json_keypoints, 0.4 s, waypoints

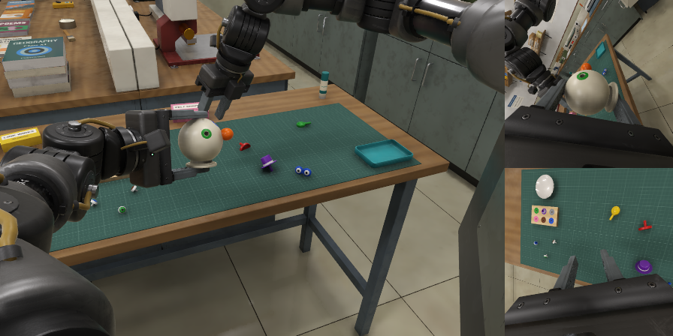R 610 -457 165, 39 2 -92, -39 -90 -18, 43. L 523 -260 221, -38 -88 -27, -19 36 -91, 80. Camera 227 229 552, 31 -77 -56, -92 -39 2
{"right": {"points": [563.3, -459.2, 275.0, 622.7, -428.7, 170.5, 598.0, -485.9, 158.9]}, "left": {"points": [568.7, -153.6, 252.4, 513.1, -241.9, 175.0, 532.1, -277.6, 266.2]}}

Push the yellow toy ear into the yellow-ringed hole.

{"right": {"points": [633.1, -503.7, 210.0, 688.4, -513.6, 99.3, 640.9, -555.5, 97.5]}, "left": {"points": [569.0, -153.7, 252.5, 514.3, -243.7, 179.5, 531.4, -275.9, 261.9]}}
